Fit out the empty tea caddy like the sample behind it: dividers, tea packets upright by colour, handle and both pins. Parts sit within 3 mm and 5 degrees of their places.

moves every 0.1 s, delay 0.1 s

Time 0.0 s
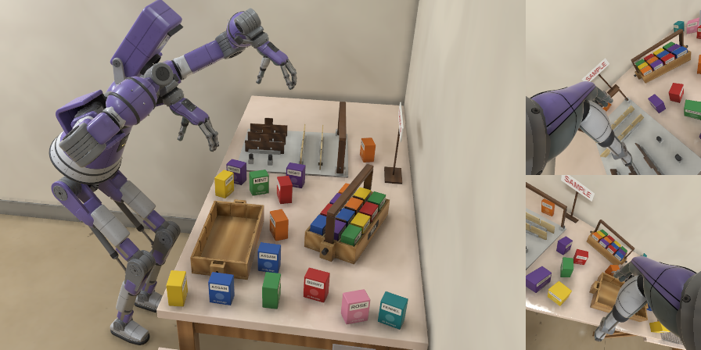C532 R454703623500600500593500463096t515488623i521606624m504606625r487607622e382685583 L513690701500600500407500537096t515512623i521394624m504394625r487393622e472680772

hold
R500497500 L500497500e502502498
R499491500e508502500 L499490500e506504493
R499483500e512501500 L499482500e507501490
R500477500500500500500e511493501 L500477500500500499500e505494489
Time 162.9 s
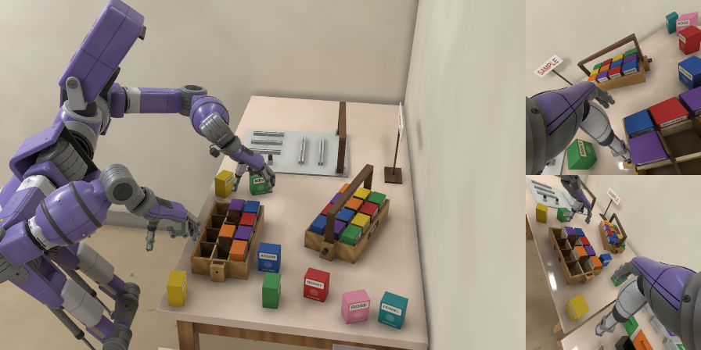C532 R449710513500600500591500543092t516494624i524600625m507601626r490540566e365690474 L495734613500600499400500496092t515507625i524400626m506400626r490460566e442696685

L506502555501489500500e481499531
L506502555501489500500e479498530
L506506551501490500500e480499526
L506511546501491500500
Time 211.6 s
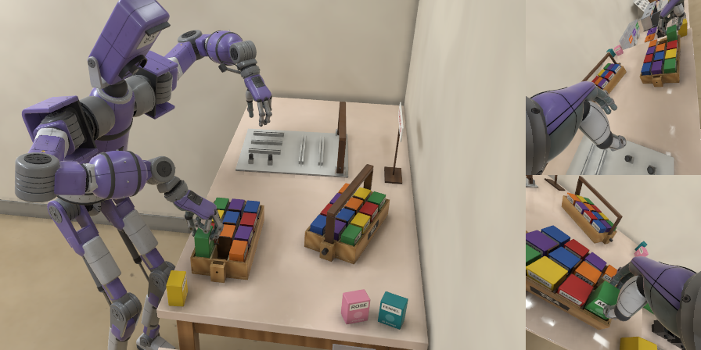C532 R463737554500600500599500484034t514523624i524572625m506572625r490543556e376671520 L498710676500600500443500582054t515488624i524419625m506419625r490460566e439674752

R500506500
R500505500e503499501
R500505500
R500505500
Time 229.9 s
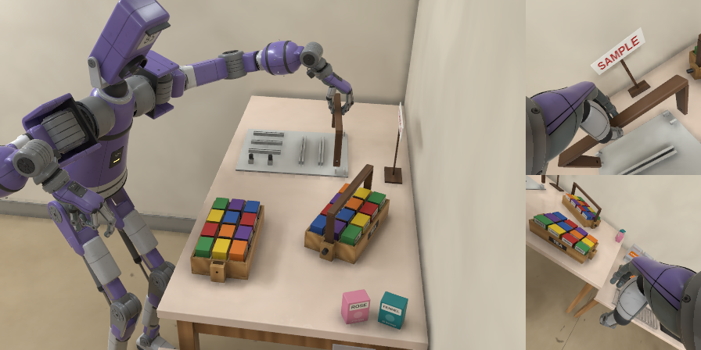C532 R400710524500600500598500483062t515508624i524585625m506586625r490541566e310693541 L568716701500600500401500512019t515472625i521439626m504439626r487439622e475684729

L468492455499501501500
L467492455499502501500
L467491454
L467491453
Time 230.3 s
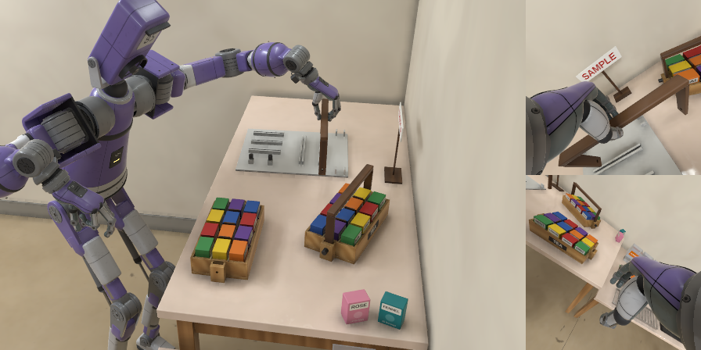C532 R400710524500600500598500483062t515508624i524585625m506586625r490541566e310693541 L554713681500600500401500514019t516472625i521439626m504439626r488439622e473683732

L467492453500501501500e511498488
L467492453500502501500
L468492455499502500500
L467493454
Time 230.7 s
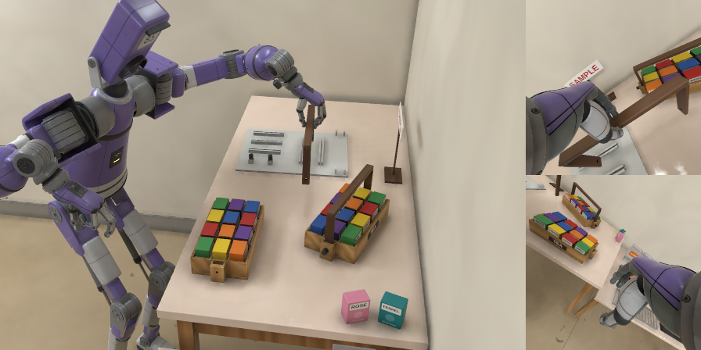C532 R400710524500600500598500483062t515508624i524585625m506586625r490541566e310693541 L540709661500600500401500515019t516472625i521439626m504439626r488439622e477683727

L467492454500501501500
L467492453500501501500
L467493454e519497466
L468494455500502500500
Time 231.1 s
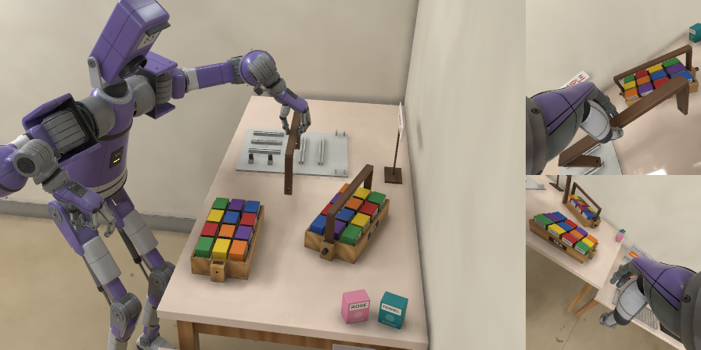C532 R400710524500600500598500483062t515508624i524585625m506586625r490541566e310693541 L524706639500600499401500517019t516472625i521439626m504439626r488439622e487684712

L468493455
L467494454500502501500e515492456
L467495453e511479456
L467496454499501500500e507473459
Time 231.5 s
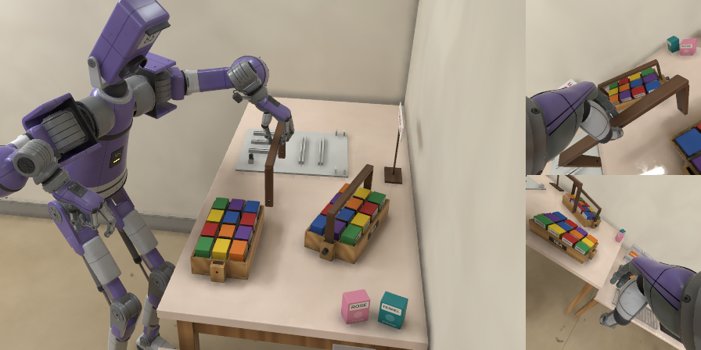C532 R400710524499600500598500483062t515508624i524585625m506586625r490541566e310693541 L512703622500600499402500519019t516472625i521439626m504439626r488439622e492682698

L467496454499501500500e503468459
L466498454e499466455
Re500501500 L467499455500501501500e494465456
L467502454500502500500e491471453
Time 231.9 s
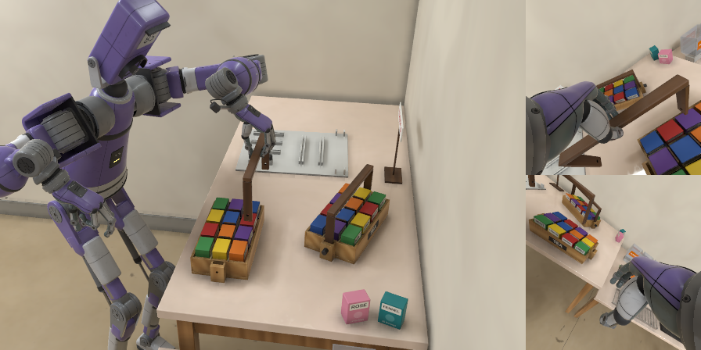C532 R400710524500600500598500483062t515508624i524585625m506586625r490541566e310693541 L498702602500600498402500520019t516472625i521439626m504439626r488439622e494669679

L468505455e490484452
L470512459499501500500
L475519465
L484522478499501500500
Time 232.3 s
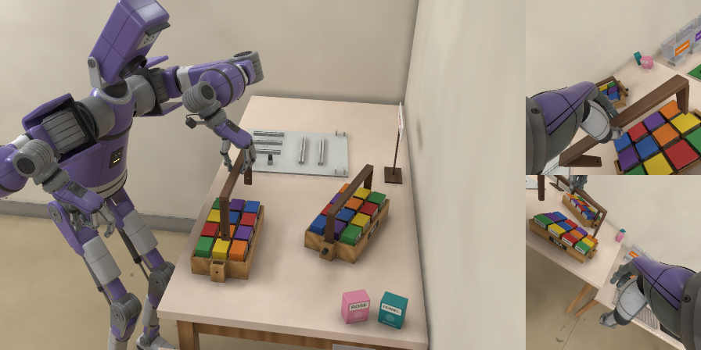C532 R399710524499600500598500483062t515508624i524585625m506586625r490541566e310693541 L484705583500600499402500522019t516472625i521439626m504439626r488439622e490661658

L493522491
L498514498
hold
hold
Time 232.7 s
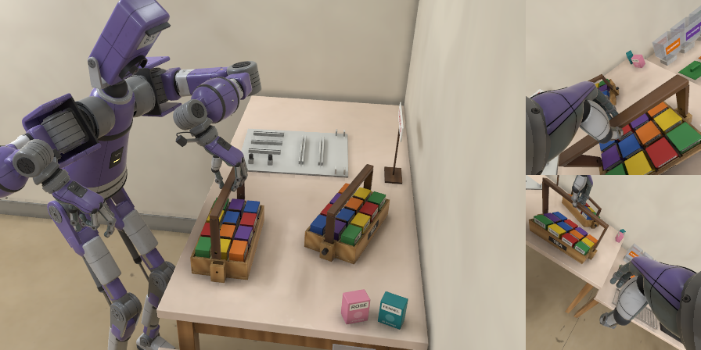C532 R400710524500600500598500483062t515508624i524585625m506586625r490541566e310693541 L479713577500600498403501523019t516472625i521439626m504439626r488439622e489666651

hold
L500501500
L500503500501499501500
L500505500501498501500
L500505500501498500500
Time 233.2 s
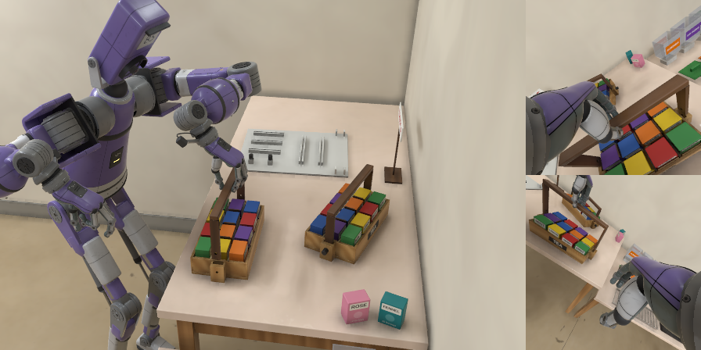C532 R400710524500600500598500483062t515508624i524585625m506586625r490541566e310693541 L479714577500600498402500522019t516472625i521439626m504439626r488439622e489666651

L500505500501498500500
L500504500
L500504500t500481495i500511497r500502499
L500505500
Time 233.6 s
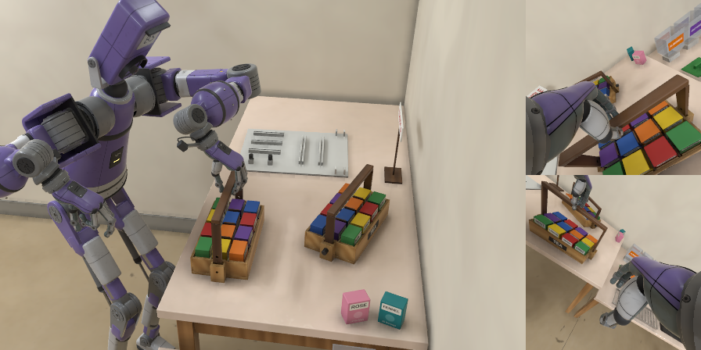C532 R400710524500600500598500483062t515508624i524585625m506586625r490541566e310693541 L479716577499600500402499519019t516472625i521439626m504439626r488439622e489667650

L500505500
L500505500t500482495m500505498
L500505500t500483495i499509496r500502500
L500505500t499485496i499509497r500501500e500500500
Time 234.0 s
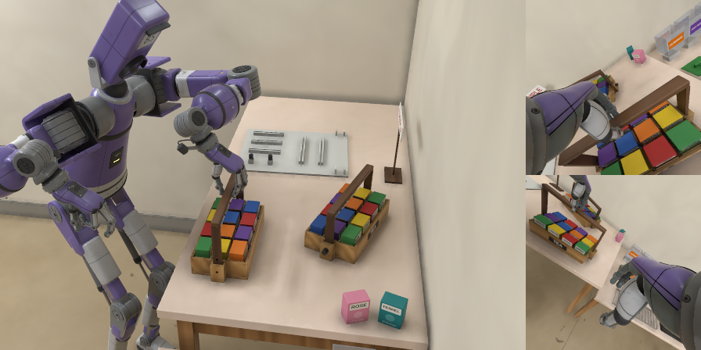C532 R400710524500600500598500483062t515508624i524585625m506586625r490541566e310693541 L479718577499600499402499519019t516473625i522439626m504439626r488439622e489668650

L500505500i499508497m500504498e500500500
L500505500i499509497r500502499e500500500
L500506500t500484495m500505498
L500505500t500482495i500510497
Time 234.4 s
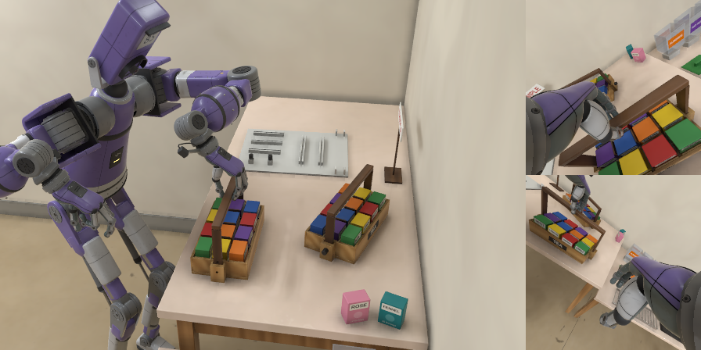C532 R400710524500600500598500483062t515508624i524585625m506586625r490541566e310693541 L479721577499600499402499519019t515473625i521438626m504438626r488439622e489669649

L500505500
L500504500t500480494i500511496m501506498
L500505500i499512496
L500505500
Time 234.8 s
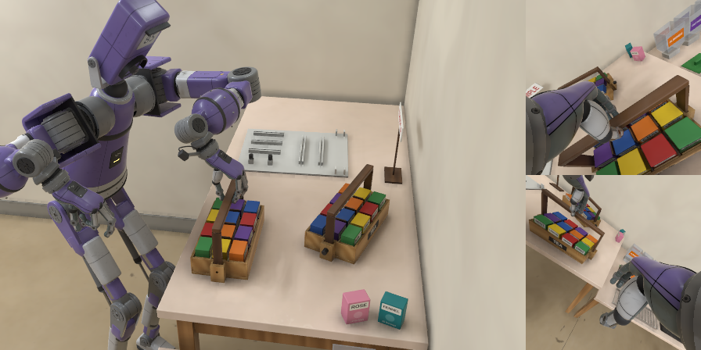C532 R400710524500600500598500483062t515508624i524585625m506586625r490541566e310693541 L479723577499600500402499519019t515472625i521439626m504438626r487439622e489670649

L500505500i499511496
L499505500
L499505500
L500505500
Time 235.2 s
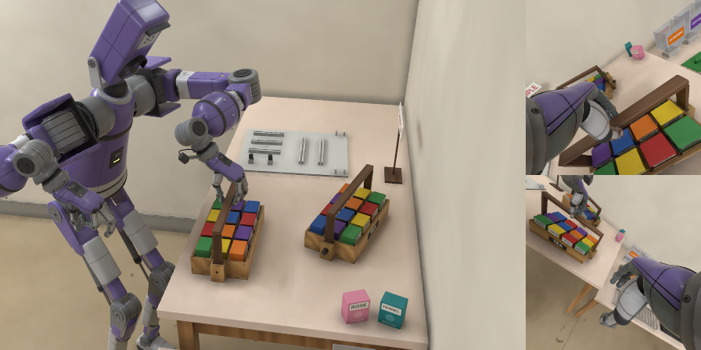C532 R400710524500600500598500483062t515508624i524585625m506586625r490541566e310693541 L479725577499600499402499519019t515472625i521439626m504439626r487439622e489671649

L500504500
Lt500479493i500512496
hold
hold
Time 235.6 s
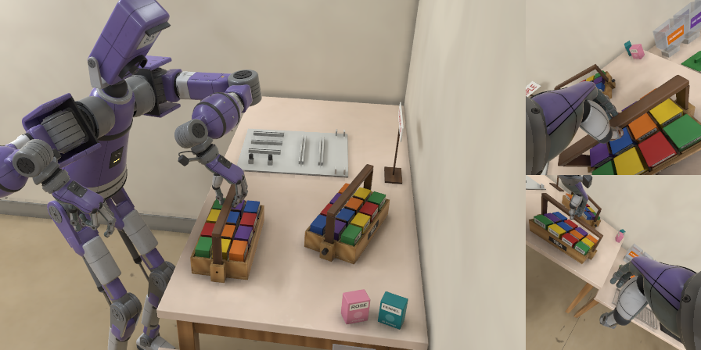C532 R400710524500600500598500483062t515508624i524585625m506586625r490541566e310693541 L479727577499600499402499519020t516473625i521438626m504438626r487438622e489672649

Lt500489498i499506499m500503499r500501500
L500500500t500500501i499500500m500501500r500501500
Lt500501500i500499500m500499500r500499500
L500498500t500501500i500498500m500498500r500498500
L500490500t500501499i500498500m500497500r500497500
L501480502500501500500t500502500i500497500m500497500r500496500
L502477511500503500500t500507499i500491499m500491499r500490500
L504480522500506500500t500506500m500491500r500490500
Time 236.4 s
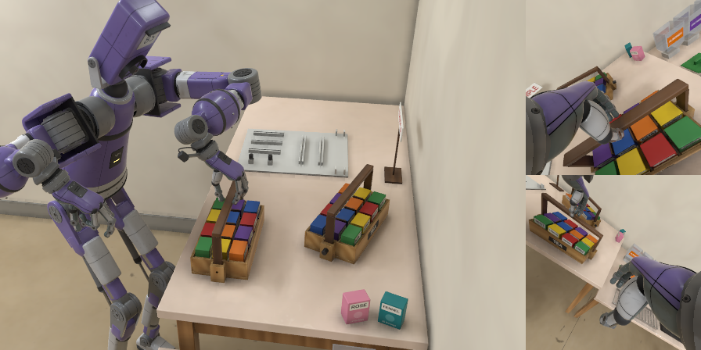C532 R400710524500600500598500483062t515508624i524585625m506586625r490541566e310693541 L479721577499600499402499521026t516476625i521435626m504435626r487435622e490669652

L507483535500509500500t500503500i500493500m500493500r500493500e510491542
L509487545500510500500e510492555
L509489549500511500500e507497561
L509492550500511500500e503502563
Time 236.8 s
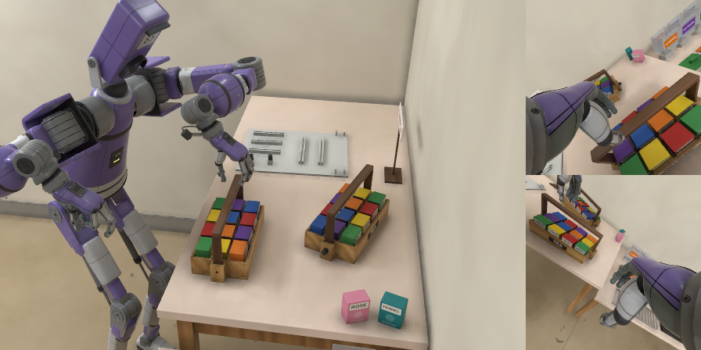C532 R400710524500600500598500483062t515508624i524585625m506586625r490541566e310693541 L482715591500600499405500532039t515480625i521427626m504427626r487426622e493666667

L510493551501511500500e497505568
L509494551501511500500e491508568
L509494551501511500500e484509569
L510495551501511501500e476510569
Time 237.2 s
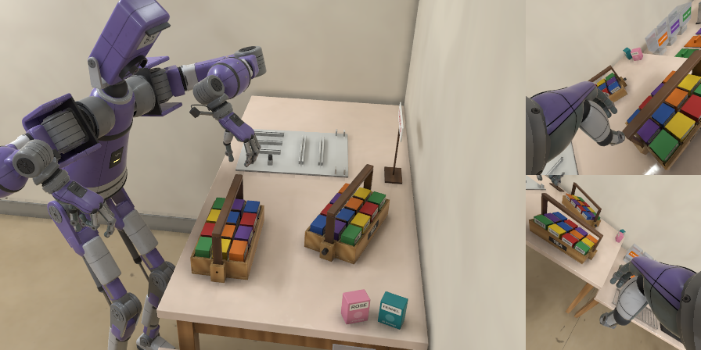C532 R400710524500600500598500483062t515508624i524585625m506586625r490541566e310694541 L486711613500600499412500547038t516480625i521427626m504427626r487426622e492668696

L510496551500512501500
L510496551500511500500
L510497551501511500500
L510497551501511500500
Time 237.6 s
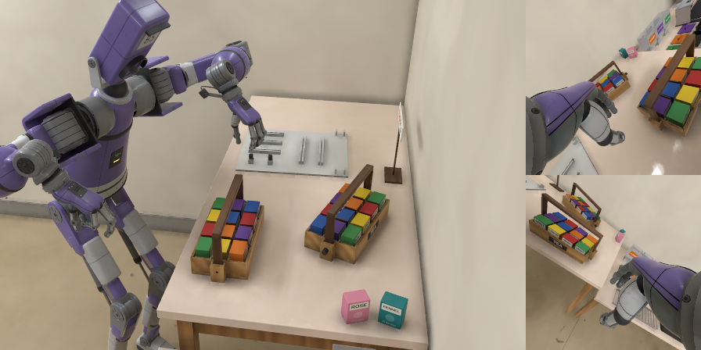C532 R400710524500600500598500483062t515508624i524585625m506586625r490541566e310694541 L490710635500600499421500562038t516480625i521427626m504427626r487426622e478674725

L510497551500511500500
L510498551500511500500
L509500551501511500500
L509501548501511500500e461514521
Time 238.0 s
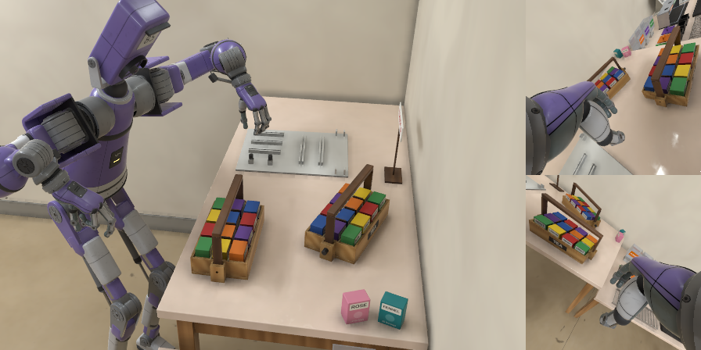C532 R400710524500600500598500483062t515508624i524585625m506586625r490541566e310694541 L494708657500600499433500574038t516480625i521427626m504427626r487426622e457682744

L508504539501509500500e471513514
L505506526500507500500e480510506
L503505513
L501502504
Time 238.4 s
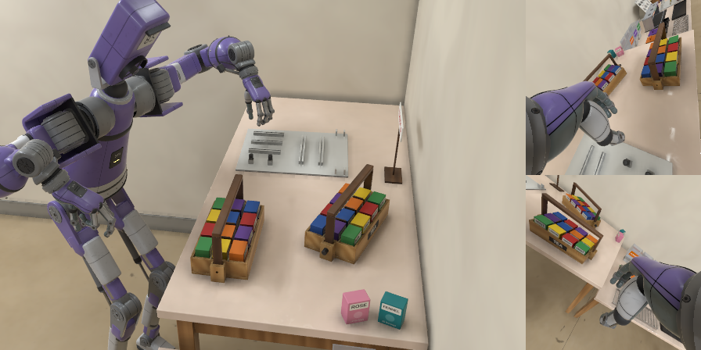C532 R399710524500600500598500483062t515508624i524585625m506586625r490541566e310694541 L497710674500600499443500582038t516480625i521427626m504427626r487426622e443687751

L500501501501500500500
L500500500
hold
B500500506
B500500516
